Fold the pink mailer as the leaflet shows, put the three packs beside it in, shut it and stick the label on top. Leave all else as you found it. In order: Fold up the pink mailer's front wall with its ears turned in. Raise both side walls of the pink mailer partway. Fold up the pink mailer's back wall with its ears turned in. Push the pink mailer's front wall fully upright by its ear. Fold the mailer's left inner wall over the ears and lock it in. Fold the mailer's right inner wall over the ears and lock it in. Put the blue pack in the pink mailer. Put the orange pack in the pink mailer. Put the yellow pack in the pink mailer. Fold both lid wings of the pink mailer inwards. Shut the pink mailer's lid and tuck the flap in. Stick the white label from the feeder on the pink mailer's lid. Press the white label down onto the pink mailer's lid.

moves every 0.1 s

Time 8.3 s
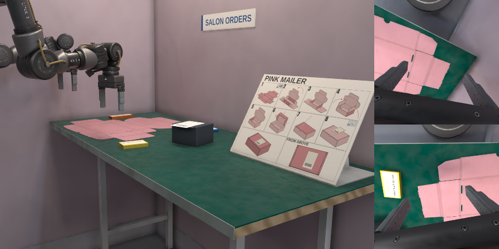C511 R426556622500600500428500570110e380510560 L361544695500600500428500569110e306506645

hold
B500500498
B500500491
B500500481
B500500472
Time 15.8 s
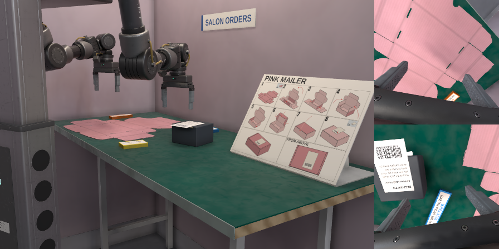C511 R488556631500600500412500548110e461510557 L406544684500600500412500547110e368506621

B500500559
B500500554
L501499500 B500500547
B500500542
B500500536
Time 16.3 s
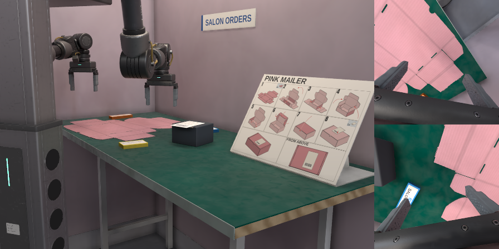C511 R471556648500600500405500531110e458510571 L381544685500600500405500530110e355506616

B500500530
R501500499 B500500524
L501500500 B500500517
R501500499 B500500509
hold
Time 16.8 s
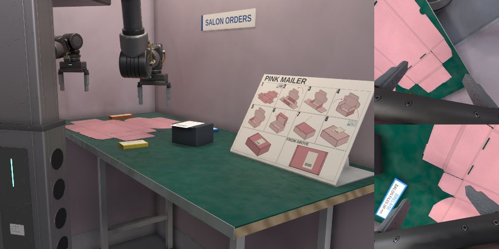C511 R465556653500600500403500524110e456510577 L372544684500600500403500524110e350506613

hold
hold
R500499501
R499498505503499499500
R497495512506499498500
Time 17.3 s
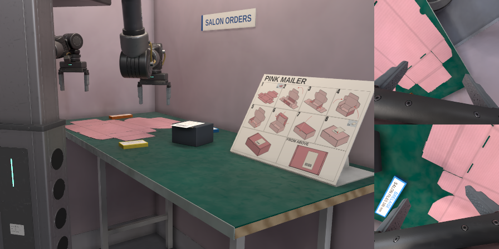C511 R465555655501600503403500524110e457510577 L372544684500600500403500524110e350506613

R496492518510498498500
R494487525514497497500
R489482531518496497500
R484476536521495497500
R476469540525493498500
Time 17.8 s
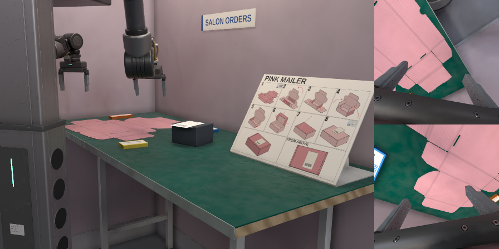C511 R459545671505594534401499517110e460510576 L372544684500600500403500524110e350506614

R467462540528491500500
R457457538530488502500e509500498
R447461534528482502500e518497504
R441477526522475500500e530492513
R439498513515470499500e537488520 L500500500
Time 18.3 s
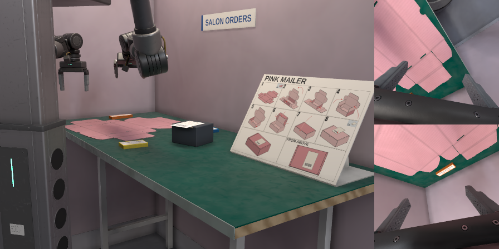C511 R432528689485569571402498482110e469508579 L372544684500600500403500524110e350506614

R440514498508468499500e537484525
R441519484502466497500e533479533
R448523473496466494500e527473540
R461528464491467491500e523469544
R460516458492466490500e513467548
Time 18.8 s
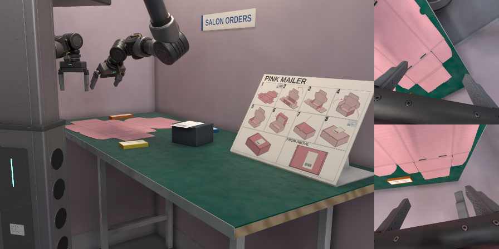C511 R405540676454574549430504429110e485496597 L372544684500600500403500524110e350506613

R440488454497464492500e495466552
R425467446502462494500e479462556
R432467437504462492500e473459555
R452478432504463488500e471455551
R479491435504466484500e471454544
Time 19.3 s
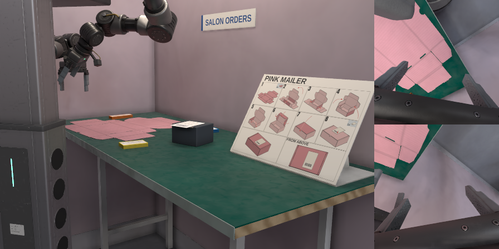C511 R373527645445582517492515402110e476476625 L372544684500600500403500524110e350506613

R502500442504469482500e472453538
R521506451504471479500e473453533
R536509463504475477500e474454527
R544510475505480477500e477457522
R549508485506483478500e478460517
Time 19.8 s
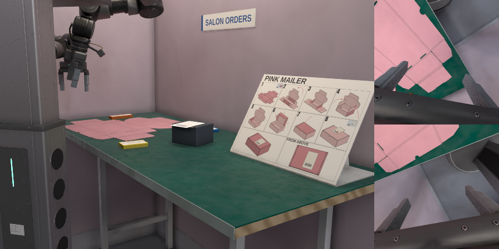C511 R389531624476597506543516411110e463452641 L372544684500600500403500524110e350506613

R550504494506485479500e479464513
R548501500505488481500e481467510
R543499503505491483500e484473508
R536497505504493486500e488479505
R527496506503495490500e490484502
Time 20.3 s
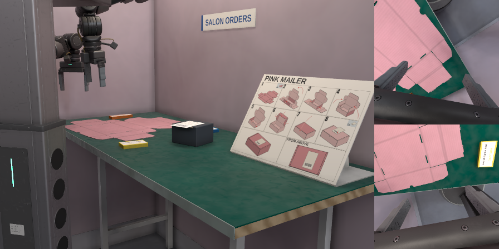C511 R412531624504599512562507422110e454437645 L372544684500600500403500524110e350506613

R518497505503497493500e492489502
R509499502
hold
hold
hold
L500500501
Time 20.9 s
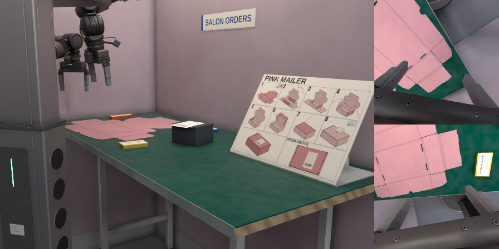C511 R416531625508599514563506423110e453434646 L372544684500600500403500524110e350506613

L501497505502503500500
L504493513506508500500
L509488522511515501500
L513483529514521502500
L517477534517527503500
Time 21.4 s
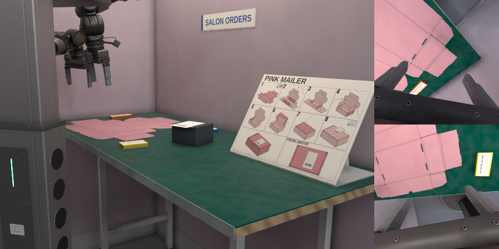C511 R415531625508599514563506423110e453434646 L377538695500598518413492548110e347505618

L522473536520532505500e481493522
L528470536522537507500e477491525
L532469533523543509500e477489527
L537469527524548512500e476487529
L539473517524551515500e474484531
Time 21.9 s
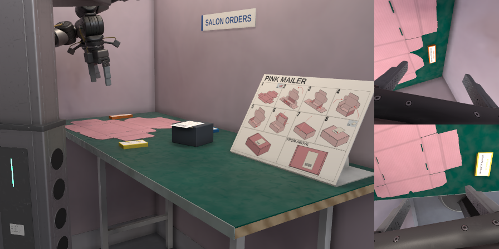C511 R415531625508599514563506423110e453434646 L394522712513584553473452583110e336499632

R500499500 L540478508523554518500e472480532
L538484498522556520500e472476532
L532491489520555521500e473472533
L524497483518554522500e474468533
L515502479515553523500e476464533
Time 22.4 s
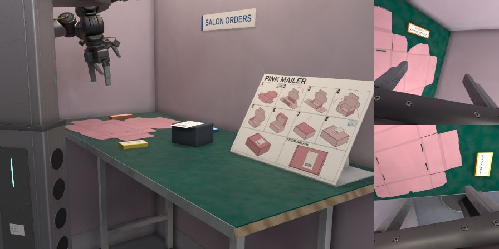C511 R415531625508599514563506423110e453434646 L411516708540573555568436535110e322485651

L503508476512550523500e477460531
L489513475510547524500e477458529
L475516477507543524500e478458525
L464518479503539523500e479459521
L455517481500535522500e480460517
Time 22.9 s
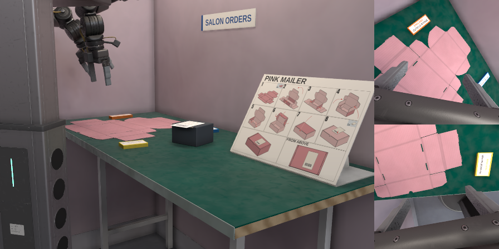C511 R415531625508599514563506423110e453434646 L399525696541586531587472460110e310464665

L448516483498530521500e480462514
L447513485496525518500e482466510
L449510487495521516500e484470507
L453506489495517514500e487475505
L460504491495513511500e489480503
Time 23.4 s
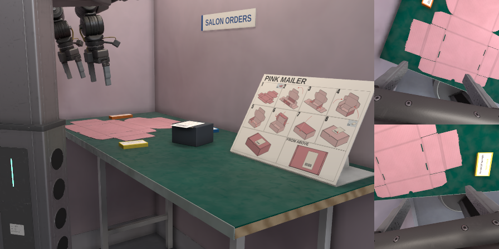C511 R415531625508599514563506423110e453434646 L372530689522597511569492428110e300447669

L469502492496509508500e492484502
L479501495497506506500e495490501
L489500497498503503500e499495501
hold
hold
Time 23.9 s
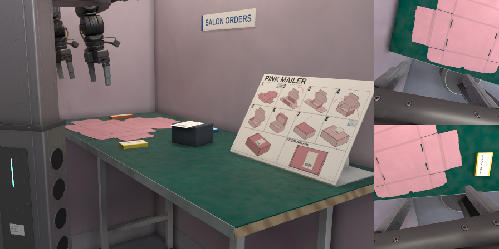C511 R415531625508599514563506423110e453434646 L364531687516599506564494423110e297442670

hold
R500501500 L500500500
R500504500e499504500 L499504500e500504500
R500509500e499509500 L500509500e500509500
R500514500e499514500 L500514500e501515500
R500519500e499519500 L500519500e501519500
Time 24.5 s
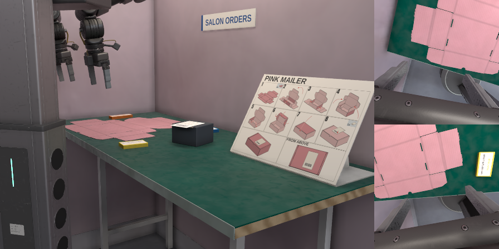C511 R415535625508599514563506423110e453438646 L364534687516599506564494423110e297445670

R500524500e500524500 L500525499e501523500
R500528500e500528499 L500528500e501526499
R501525500e500525499 L500525500e501524499
R501521500e500521500 L501520500e501521500
R500520500e500520500 L500519500e501520500
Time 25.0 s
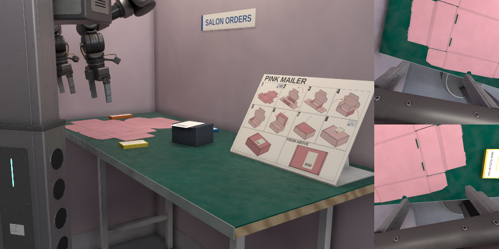C511 R415548625508599514564506423110e453451646 L364548687516599506564494423110e298458670

R500519499e499520500 L500519500e500520500
R500519500e499520500 L500519500e500520500
R500520500e499521500 L500520500e501521500
R500521500e500521500 L500521500e501521500
R500521500e500521500 L500521500e501521500
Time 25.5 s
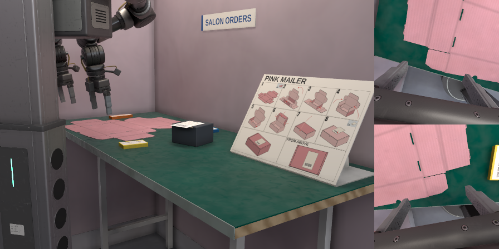C511 R415559625508599514563506423110e453462646 L364559687516599506564494423110e298469670

R500520500e500520500 L500520500e500521500
R500520500e500521500 L500521499e501521500
R500520500e500521500 L500521499e501521500
R500521500e499521500 L500520500e501521500
R500521500e499521500 L500520500e500521500
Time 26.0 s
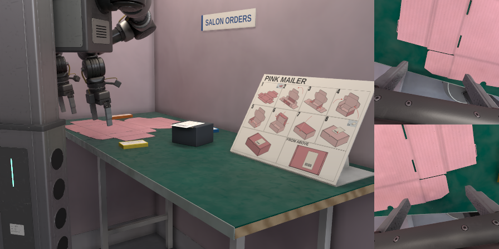C511 R415571625508599514563506423110e453474646 L364571687516599506564494423110e298481670

R500520500e499520500 L500519500e500521500
R500516500e499517501 L500516500e500518501
R500510499e499512501 L500511500e500513501
R501505499 L500505500
hold
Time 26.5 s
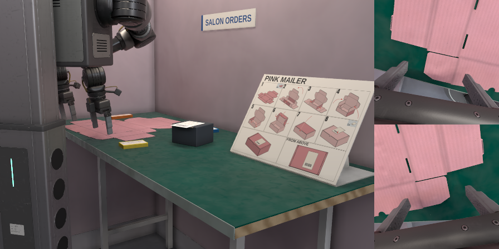C511 R415578625508599514563506423110e453481646 L364578687516599506564494423110e297489670

hold
L500501499
R500500500
R500501500500500500468 L500501500500500500468
R499508501 L501508499
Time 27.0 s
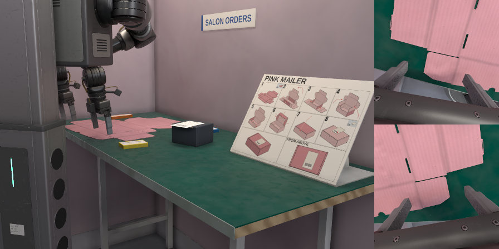C511 R415578625508599514563506423099e453481646 L364578687516599506564494423110e297489670

R498517502500499499500 L502518497499500501500
R498519503 L502520497
R499515502 L501515499500500500500
R500508500 L500508500
R500504499
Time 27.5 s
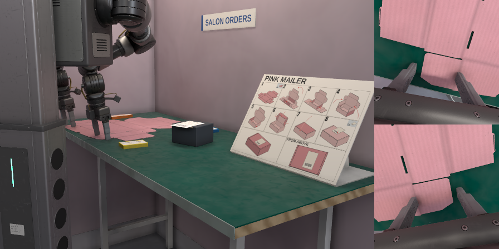C511 R415585626509598515564505424077e452487645 L365585686515599506564495423078e299493669

hold
hold
R499503501 L501502499
R497501502 L503501497
R494501505 L506501494
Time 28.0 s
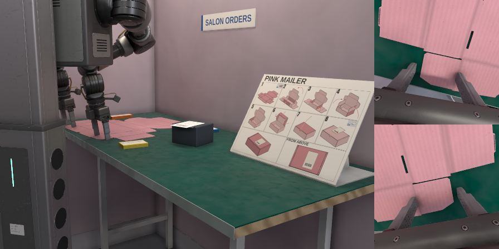C511 R414585626510599514564504424079e452487645 L365585685514599506564495423079e300493670

R492501508 L508501491
R494499508500501501500 L506499493500500500500
R497497504499501500500 L503496497501500501500
R497491504 L503491497
R496486504 L504487495
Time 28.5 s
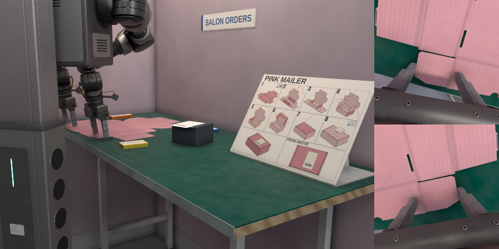C511 R413583628511599511564502423080e451485645 L366583684513599508564498423080e301493670

R496484505 L505485494
R496486505 L505486494
R501495499 L499495501498500498500
R507504491503500502500 L493505509497500497500
R508513491504500503500 L492514510497500497500
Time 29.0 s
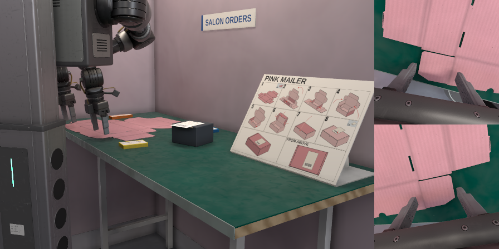C511 R414580626509599514564505423078e452483646 L365580685515599506564495423078e299491670

R504517496503500503500 L497517504497500497500
R498513503502500502500 L503512496497500498500
R492502509503500502500 L508502491497500498500
R491490509505500504500 L509491490496500496500
R493482508507500506500e500484503 L506482492494500494500
